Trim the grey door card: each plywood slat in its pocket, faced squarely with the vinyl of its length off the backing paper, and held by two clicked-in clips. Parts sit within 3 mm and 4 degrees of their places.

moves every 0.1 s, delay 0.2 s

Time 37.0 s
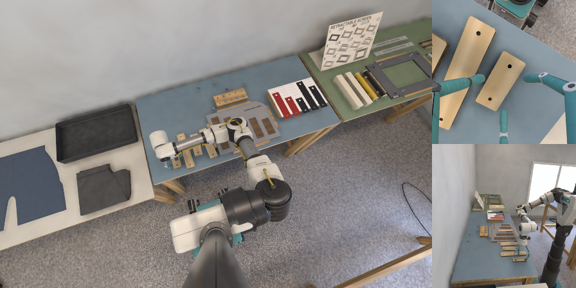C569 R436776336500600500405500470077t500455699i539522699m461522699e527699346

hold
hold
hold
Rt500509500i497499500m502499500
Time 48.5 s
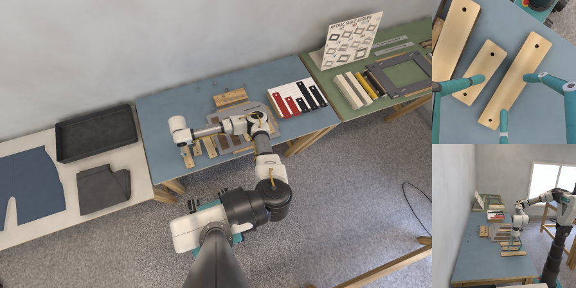C569 R454770352500600500406500466077t500455700i539522700m461522700e545693351

hold
hold
hold
R500509498
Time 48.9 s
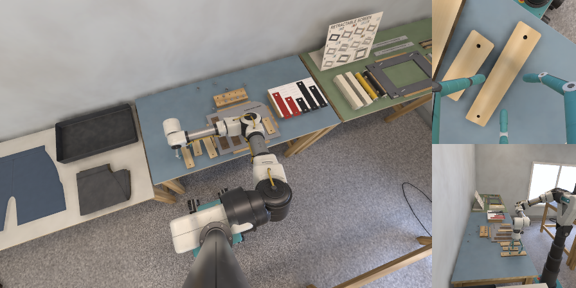C569 R451771351500600500406500466077t500455700i539522700m461522700e542694350

R500519498
R500524498
R500520499
R499513498
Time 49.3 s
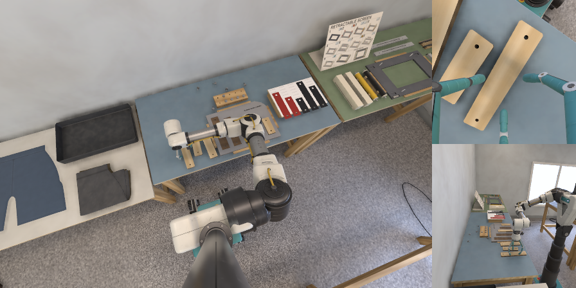C569 R451776350500600500406500466077t500455700i539522700m461522700e542696349

hold
R499501499
hold
hold
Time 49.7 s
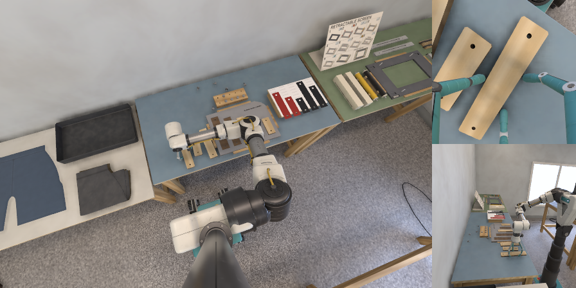C569 R451779350500600500406500466077t500455700i539522700m461522700e542698348

hold
Rt500510500i497499500m503499500
hold
Rt500510500
Rt500511499m501499499
Rt500512498i498498499m502497498
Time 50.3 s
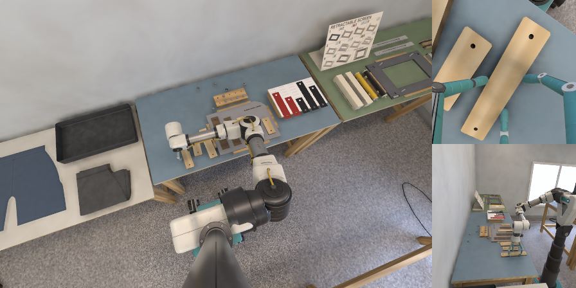C569 R451779350500600500406500466071t500462700i537522700m463523700e542698348

Rt500512498i498496499m502495498
Rt500512498i497493499m502492499
Ri497490499m503489499
Rt500512498i496488499m504488500
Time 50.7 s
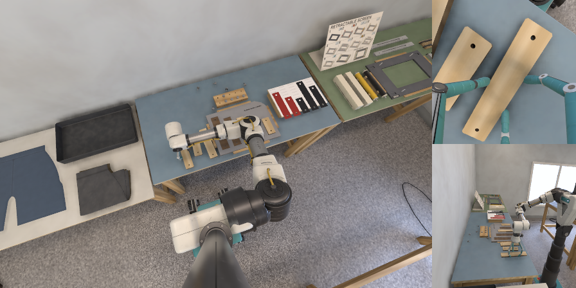C569 R451779350500600500406500466069t500466700i537524699m462524699e542698348

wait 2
R500496499
R500491499
R503479501
R508470504e511483509
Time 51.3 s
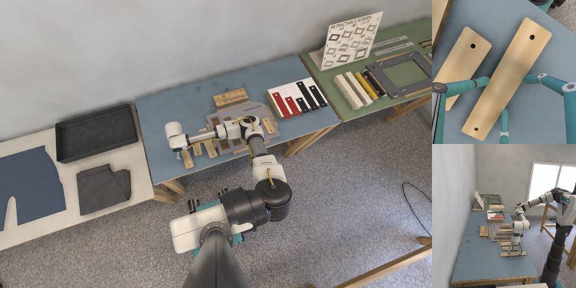C569 R451778350500600500406500466069t500464700i537522699m463522700e542697348

R524471512
R541480521
R554489528499501500500
R559495531
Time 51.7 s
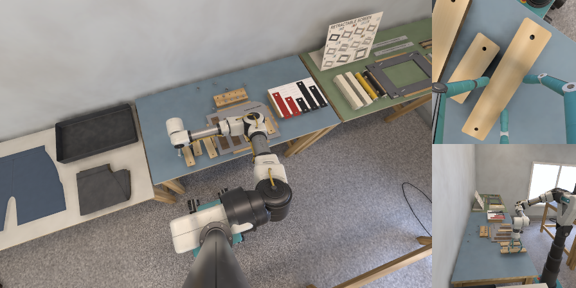C569 R460770355500600500406500466069t500464700i537522699m463522700e550692351

R560497533500501500500
R560498532500501499500
R560498532
R560499532500501499500
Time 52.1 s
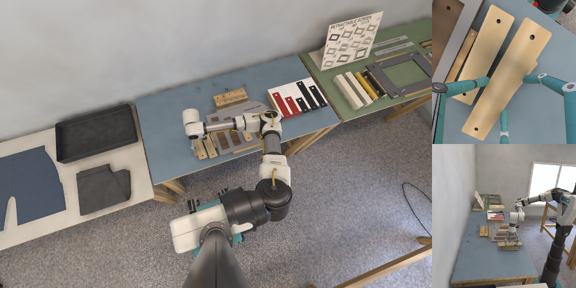C569 R477769365499600500406499467069t500464700i537522699m463522700e568689350

R560499532e547483489
R558501531
R548508526
R536516519
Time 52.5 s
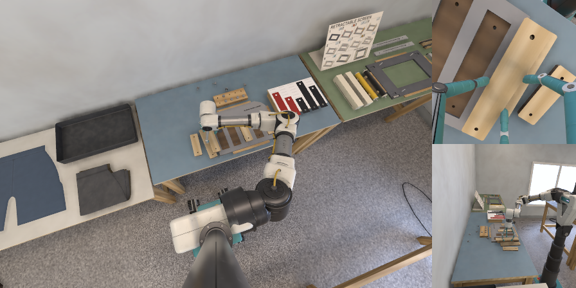C569 R499770377500600500405499468069t500464700i537522699m463522700e583684346

R520515511
hold
R502502500
hold
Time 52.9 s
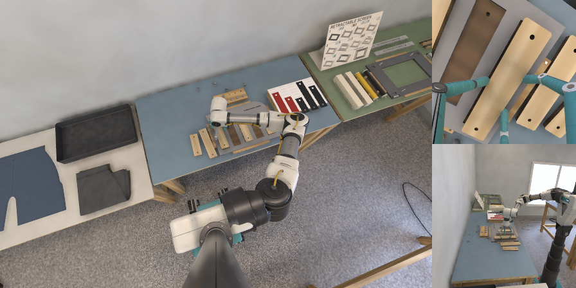C569 R506774381500600499405500468069t500464700i537522699m463522700e588684343

hold
R500500499501501502500
R500501500501501505500
R501501500
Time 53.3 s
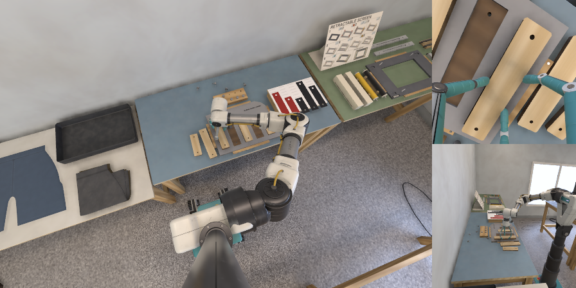C569 R506774381499600500405499468069t500464700i537522699m463522700e588684343

R500501500500500503500
R499501499
R499502499
R499501498
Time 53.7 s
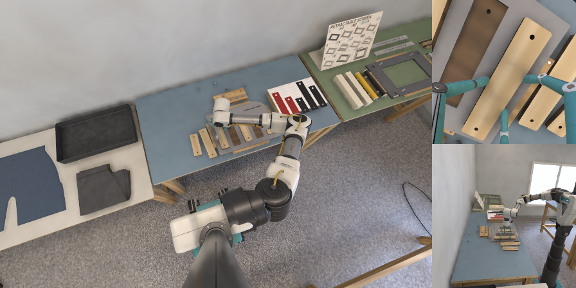C569 R506775381495600500405496469069t500464700i537522699m463522700e590684342

R500500497
hold
R500499498499500500500
R500499499
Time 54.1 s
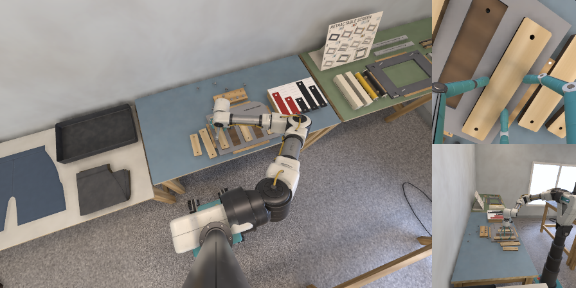C569 R506776381495600500405495469069t500464700i537522699m463522700e590684342

R501499500
R499500499501500497500
R498500499502500495500
R497500498
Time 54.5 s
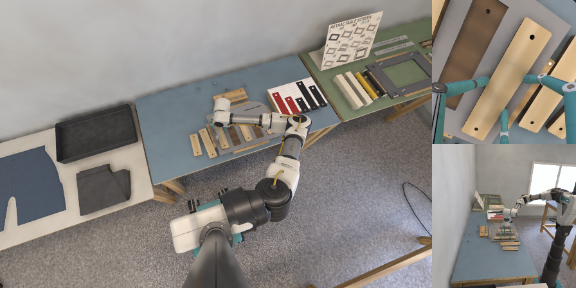C569 R506776381496600499405496469069t500464700i537522699m463522700e590684342

R498500499501500497500
hold
hold
hold
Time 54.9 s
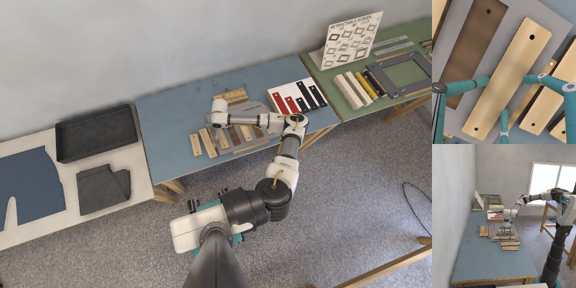C569 R506777381500600501405500469069t500464700i537522699m463522700e588685343

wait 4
Rt500504500i500499500m500499500
Rt500501500i500500501m500500501
R500498499t500499500i501500500m499500500
R500497499t500498500i502500500m498500500
Rt500498500
R498494498t500498500i503501500m497501500
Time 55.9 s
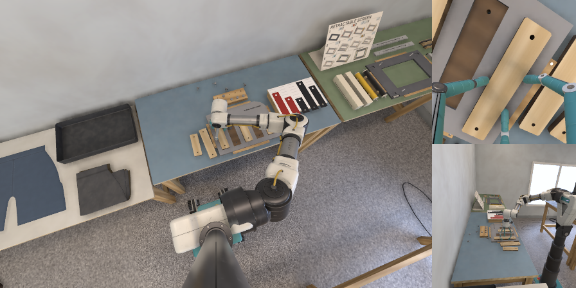C569 R506777381500600501405500469072t500462700i538523700m462524700e588685343

R494486496t500492500i504501500m496501500
R487477492500501500500t500493499
R470478484500502500500i501500500m499500499
R454485475500503500500t500500499i498499500m502499499
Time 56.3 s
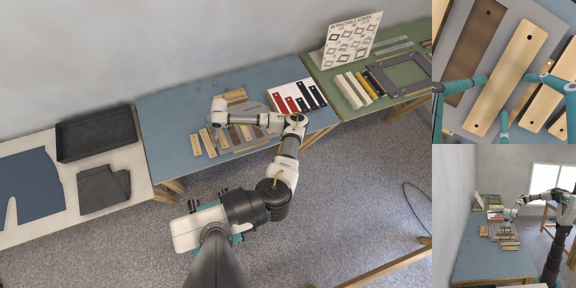C569 R505773380500600501405500469082t500455700i542524700m458525700e587684343

R442493468500503500500i497498500m503498500e460509514
R437496466500503500500
R436498466500503500500
R438499466500503500500
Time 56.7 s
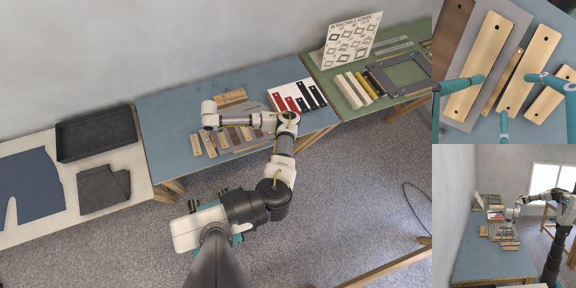C569 R488769372500600501404500472078t500455699i540523700m460523700e576686348

R446503470500503500500
R457506476500503500500
R473506484
hold
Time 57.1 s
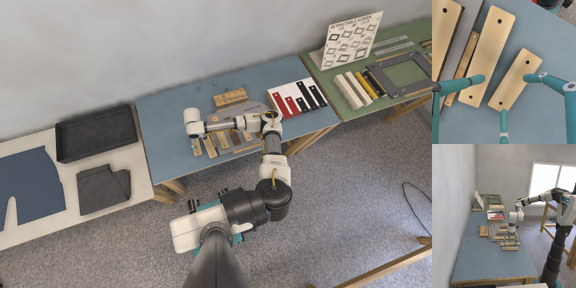C569 R470770362500600500403500475078t500455699i539523700m461523700e561691350

hold
hold
hold
R499509498
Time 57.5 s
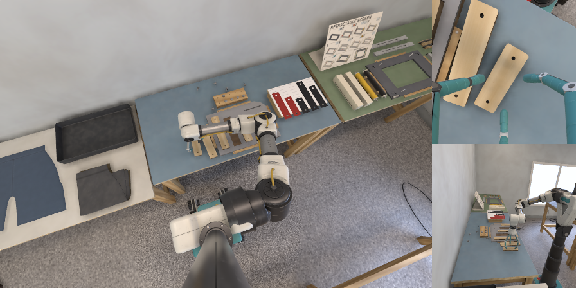C569 R467771360500600500403500476078t500455699i539523700m461523700e558692350

R500518498
R500522498
R500519499500500500500
R499512498
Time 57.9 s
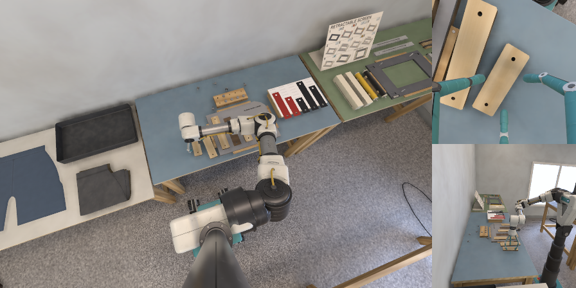C569 R467776360500600500403500476078t500455699i539523700m461523700e558694349

R499506498
hold
hold
hold
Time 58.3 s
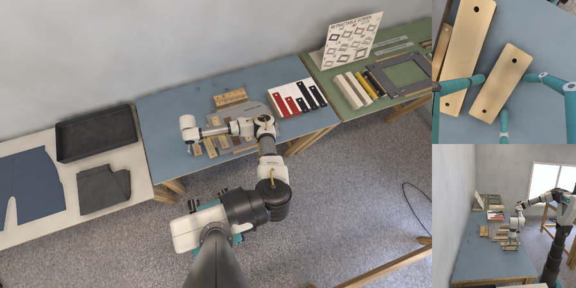C569 R467779360500600500403500476078t500455699i539523700m461523700e557696348

Rt500509500i497498500m503498500
hold
Rt500508500i498499500
Rt500508500
Rt500508500i498498500m502498499
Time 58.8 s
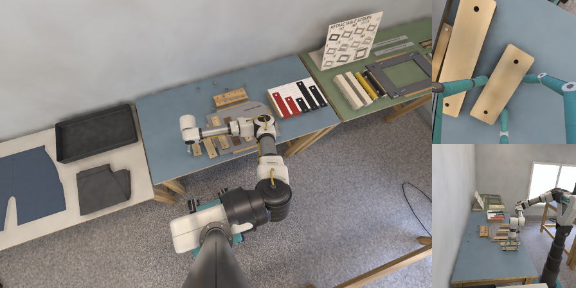C569 R467779360500600500403500476071t500462700i537522700m463522700e557696348

Ri498497500m502497499
Ri497495499m503494498
Ri497493499m503492499
Ri497492499m503491499
hold
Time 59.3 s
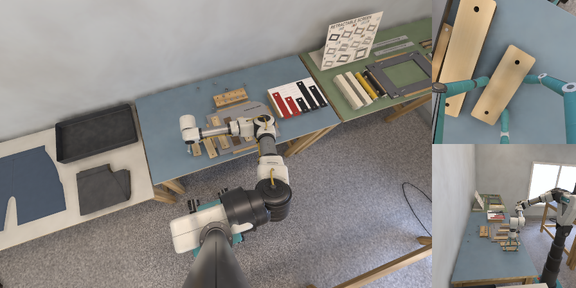C569 R467779360500600500403500476069t500464700i537523699m463523699e557696349

hold
R500496499
R500490499
R504478501
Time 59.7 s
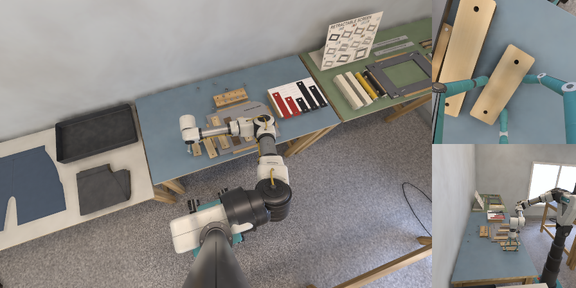C569 R467779360500600500403500476069t500462701i537521699m463521699e557696349

R512468503e515482506
R530471508500499500500e533480503
R549481513e548481498
R563491517499498500500e558483492
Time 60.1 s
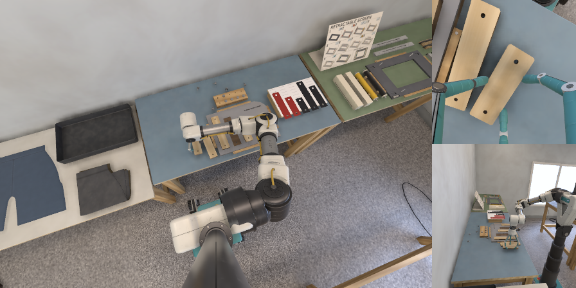C569 R473771362500600500403500476069t500462701i537521699m463520699e562691350

R568495519
R569497520500498500500
R569498519
R569499519500498499500
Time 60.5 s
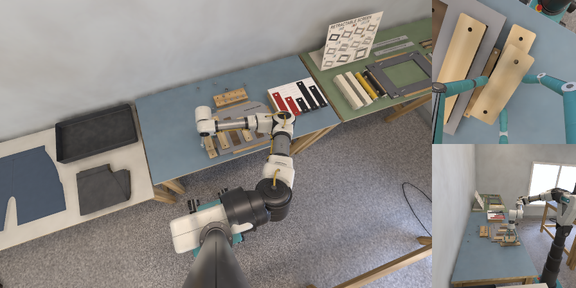C569 R492769367499600500403499474069t500462701i537521699m463520699e581686346

R569499519
R568499520
R568498520500499499500
R569498519e542478474
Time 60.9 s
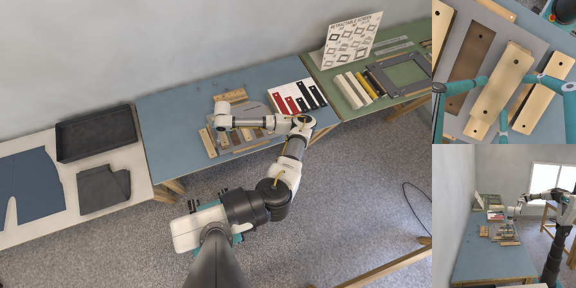C569 R515769374500600500404499473069t500462701i537521699m463520699e598680338

R569499519500498499500e540477473
R569499519
R569499519500498500500
R569498520
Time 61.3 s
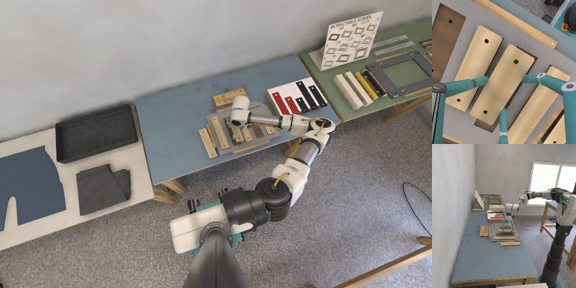C569 R538770381500600499404500471069t500462701i537521699m463520699e610674330

R567500519501499500500
R556508515501499499500
R541516511
R524514506
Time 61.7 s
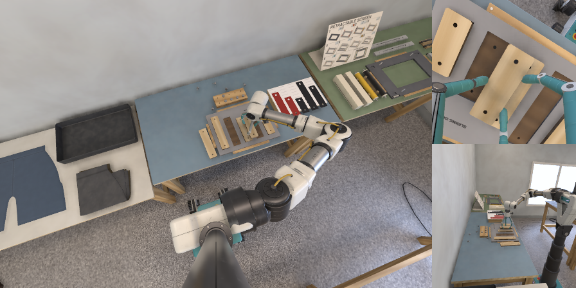C569 R560771387500600500405500469069t500462701i537521699m463520699e618669322

hold
R503502500
hold
hold
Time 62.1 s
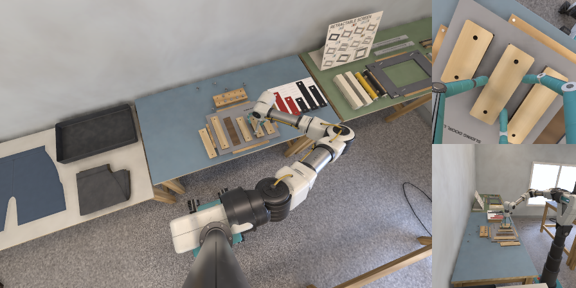C569 R566774389500600500405500469069t500462701i537521699m463520699e619670321

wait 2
R499498498
R498497498
R498497498500500501500
hold
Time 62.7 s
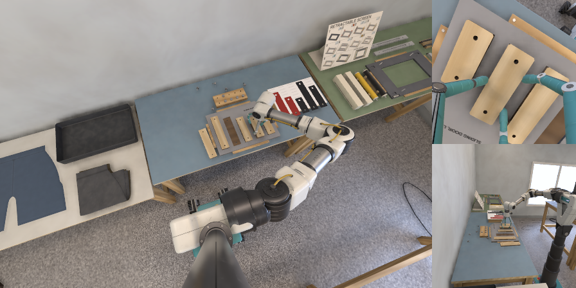C569 R566775389500600500405500469069t500462701i537521699m463520699e619670321

hold
hold
R499500499500499502500
R499501499501499503500
R499502499501499503500
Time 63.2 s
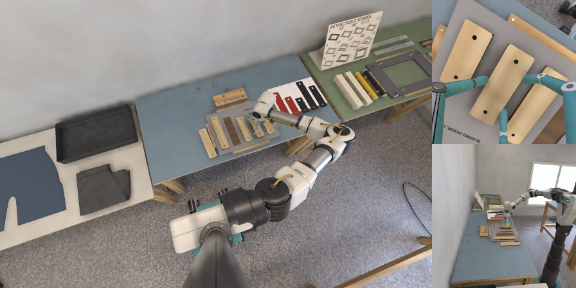C569 R565774389499600500405499469069t500462701i537521699m463520699e619669321

R499502498
R499501499
R499501499
R500500498
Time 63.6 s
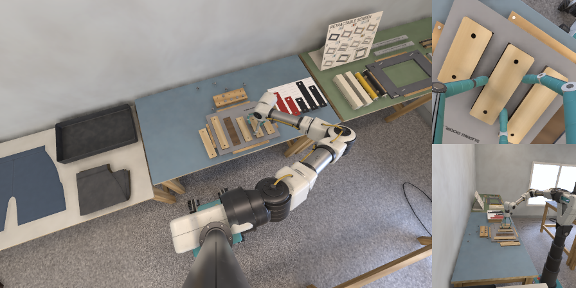C569 R565775389496600501405497468069t500462701i537521699m463520699e620669320

R500500497
R500500497499500500500
R500500498498500500500
hold
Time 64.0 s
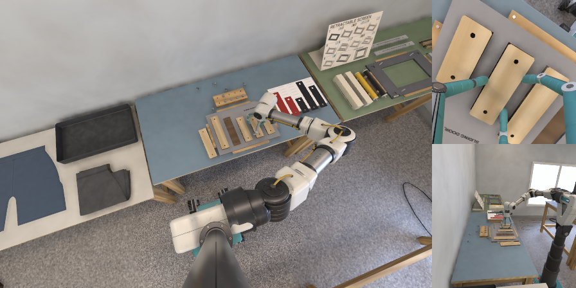C569 R565776389496600501405497468069t500462701i537521699m463520699e620670320

R500499500499500499500
R499500499501500497500i500501500m500502501
R498501499502500495500
Ri501501501m501502502
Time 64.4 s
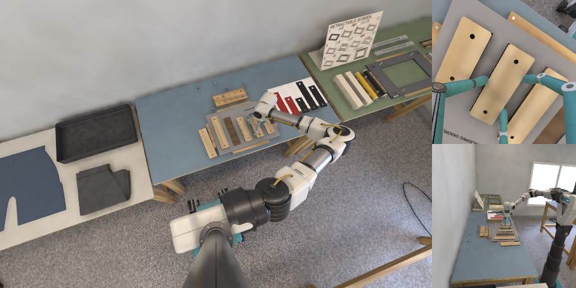C569 R566776389497600499405497468069t500462701i537521699m463520699e619670321

Ri500498501m502499501
Ri500495501m502496501
Ri499493500m502493499
hold
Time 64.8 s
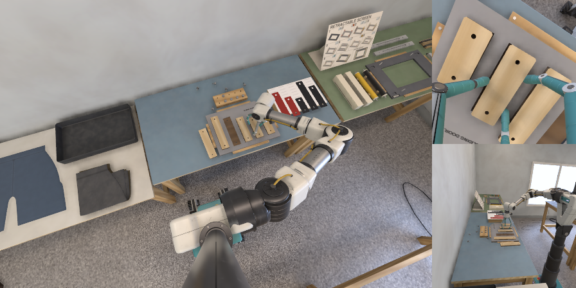C569 R565777389501600501405501468070t500464700i537524700m463524701e619671321

Ri499497499m500497498
R500499499i499497498m500496498
R500497499i499496498m499495498
R499494499i499495499m500493499
R499493499i499493500m500492500
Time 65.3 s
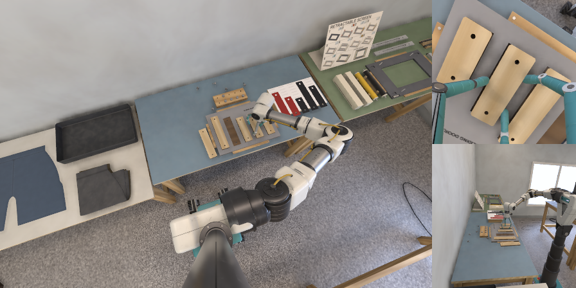C569 R565777389501600500405501468070t500464700i537523699m463523699e618671321

R499494499500500501500i499492501m502492501
R501496500501501503500
R502498500501501504500
R502500500
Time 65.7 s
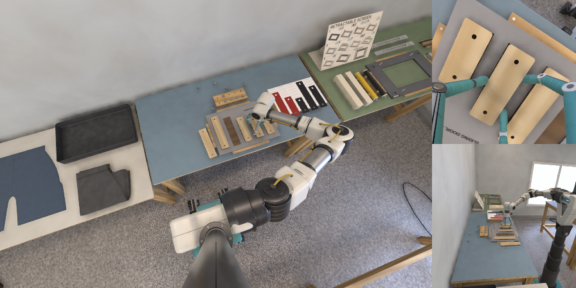C569 R565775389500600501405500468069t500462701i537521700m463520700e619670321

R501500499500500502500
R499501499
hold
R500500497
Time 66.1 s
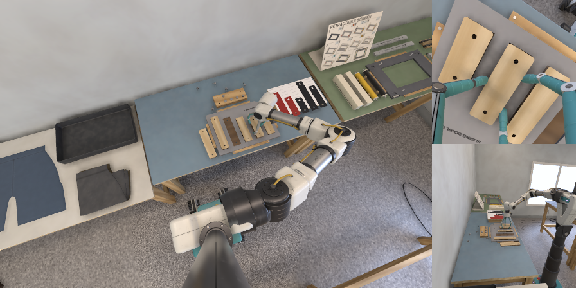C569 R566776389497600501405497469069t500462701i537520700m463520700e620670320

hold
R500500497499500499500
R500500499
R501500500
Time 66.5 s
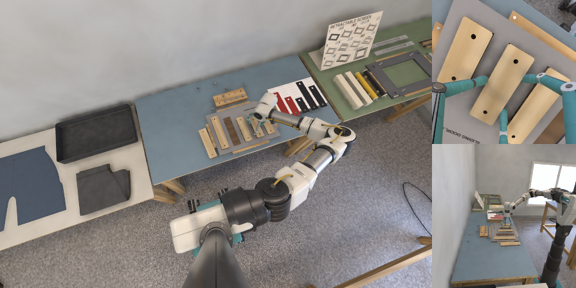C569 R566776389497600501405497469069t500462701i537520700m463520700e620670320

R500500500500500498500
R499500500501500496500
R499501499501500495500
hold
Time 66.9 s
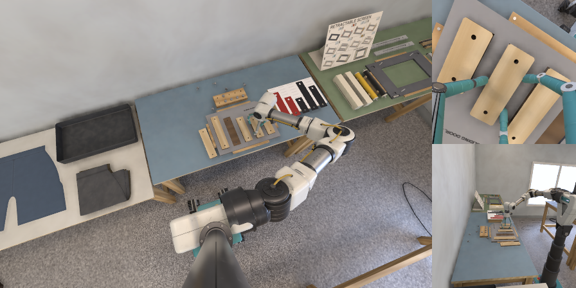C569 R566777389499600500405499469069t500462701i537521700m463521700e619670321

R500500499i499501500m500501500
Rm501501499
Rm501501499
Rt500505499i500498499m501498499
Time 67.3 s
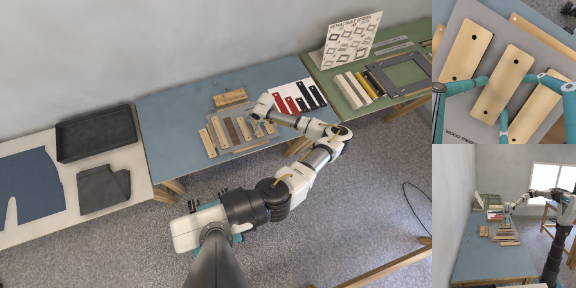C569 R566777389502600501405502469070t500463700i537523700m463523700e619671322

Rm502495500
R499498499i500497500m502493500
R499496498
R500494498m500497500
R499493499i500499500m500497501
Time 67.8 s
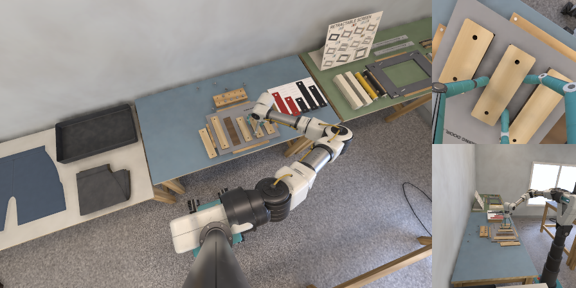C569 R566777389502600500405502468070t500463700i537523699m463522699e619671321

R499494500500500502500m500495500
R498496501500500503500m501494500
R498498500500500503500m502492499
R498500499i500499499
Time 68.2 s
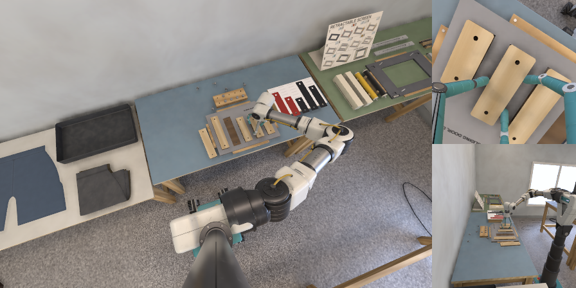C569 R566775389501600501405501468070t500464700i537524700m462522700e619670321

R499501499
R499501499
R500501498
R500500497
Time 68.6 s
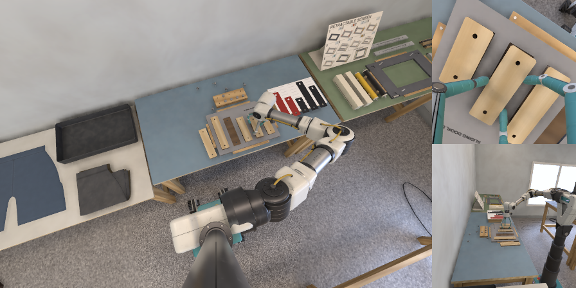C569 R566776390499600501405499469070t500463700i536524699m462520700e619670321

R500499497499499500500
R499499498498499500500
R500499499
R500500500499500499500
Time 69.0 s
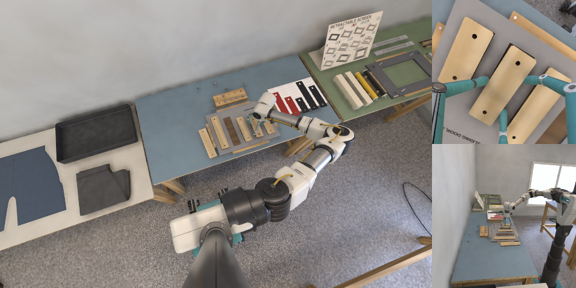C569 R566776389499600500405499468070t500463700i537525699m462520700e619670321

R499500499501500497500e497499504
R498501499502500495500
hold
hold
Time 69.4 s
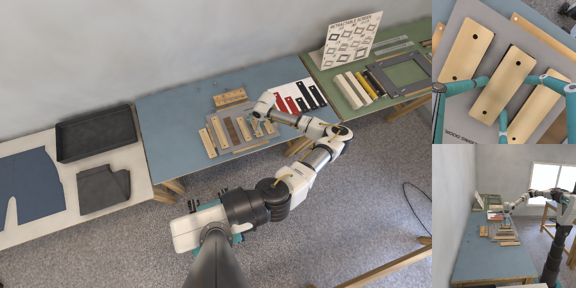C569 R566777389500600499405500468070t500463700i537525699m462520700e618670322

Rm502502500
Ri500499500m503503500
Rm504504500
R499500498m504502500
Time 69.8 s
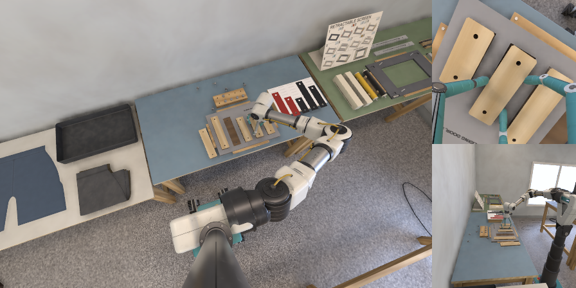C569 R566777390503600501405503468070t500463700i537525699m462521699e618671323

R499499498i498499499m503499500
R499497498m502496500
R499495498
R499493499
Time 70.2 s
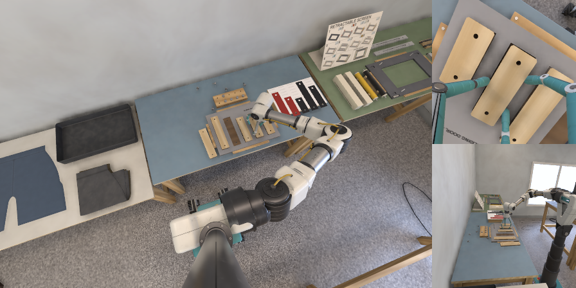C569 R566777389503600501405503468069t500465700i537526698m464524699e618671322

R500494499500499501500m498496500
R501496497500498504500i500499499m497494500
R501499497500497506500m497492500
Ri501500500m498492500
